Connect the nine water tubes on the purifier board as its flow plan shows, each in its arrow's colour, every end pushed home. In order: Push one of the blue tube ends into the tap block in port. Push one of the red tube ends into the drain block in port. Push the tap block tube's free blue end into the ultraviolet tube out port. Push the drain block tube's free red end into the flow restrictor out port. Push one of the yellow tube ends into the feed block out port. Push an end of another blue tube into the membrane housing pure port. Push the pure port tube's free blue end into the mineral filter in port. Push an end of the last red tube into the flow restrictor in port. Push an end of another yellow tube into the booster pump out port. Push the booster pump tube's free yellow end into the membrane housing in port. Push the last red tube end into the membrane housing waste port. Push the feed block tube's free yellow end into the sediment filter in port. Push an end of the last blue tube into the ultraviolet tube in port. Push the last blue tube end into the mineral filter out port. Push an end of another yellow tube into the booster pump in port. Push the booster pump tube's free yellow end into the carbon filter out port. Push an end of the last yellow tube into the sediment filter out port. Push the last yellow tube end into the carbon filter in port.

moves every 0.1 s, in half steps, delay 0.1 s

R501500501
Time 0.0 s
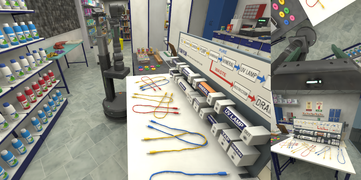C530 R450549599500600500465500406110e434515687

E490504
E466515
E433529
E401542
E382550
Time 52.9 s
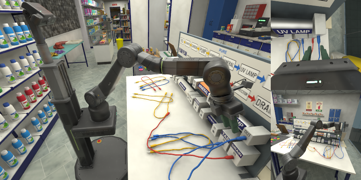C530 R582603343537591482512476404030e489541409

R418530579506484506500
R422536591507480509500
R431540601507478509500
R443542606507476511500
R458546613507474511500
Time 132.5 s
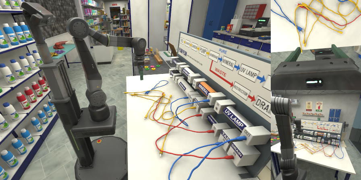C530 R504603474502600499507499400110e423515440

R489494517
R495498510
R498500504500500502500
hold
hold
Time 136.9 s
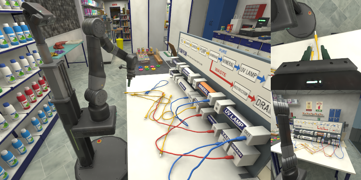C530 R479641505483599500498500600034e440518462

R488516499
R494508500
hold
hold
hold
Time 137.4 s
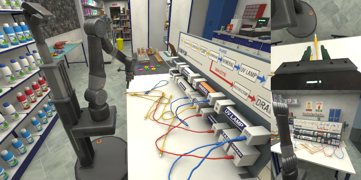C530 R476644506483599499497500600034e440518464

R502514498499502510494
R504530498501502518500
R506544498500504524500
R506550498500506524500
R504546500501504516500
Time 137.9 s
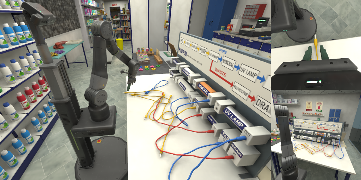C530 R478653505467594500500500600028e452523474

R498536500500500506500
R486520497
R478508496
R476502498
R480502499
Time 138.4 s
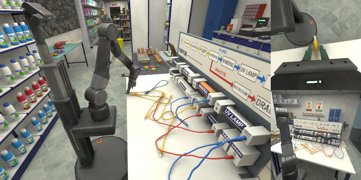C530 R474659506464593500500500600028e454525478

hold
R496500498
R498500498500500500472
hold
hold
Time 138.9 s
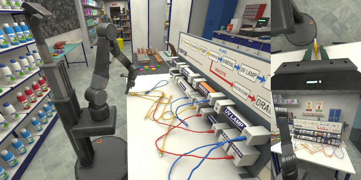C530 R473659506464593500500500600016e453525478

hold
hold
hold
R502480500500502500500
R506460506500506500500
R518448527500520500500
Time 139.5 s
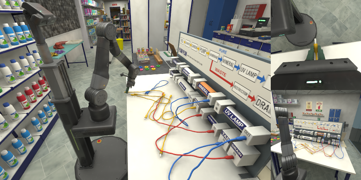C530 R473655506464593501502500600012e451523475

R534446552500536500500
R547450567502546500500
R553456574502552500500
R555458578500554500500
R555458578500554500500
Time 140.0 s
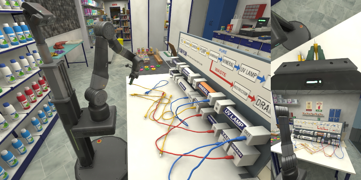C530 R488641527469593517549501587012e452523473

R555458576502554500500
R555458574502554500500
R555458574500554500500
R555458576500554500500
R555456576502554498500
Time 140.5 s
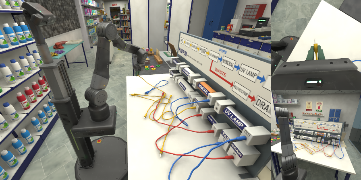C530 R503629549481593530586501551012e454525478

R557458572502554498500
R558464560500556500500
R561474542500556500500
R565490515502556498500
R569504491502558498500
